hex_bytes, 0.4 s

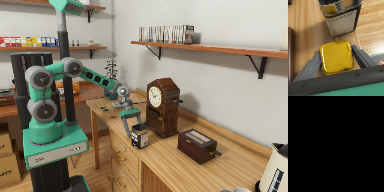R -35 556 992, 32 82 -48, -83 0 -55, 81. Camera 580, 1 31 95, 100 -3 0

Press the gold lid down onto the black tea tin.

A2E8165758128047C65B9
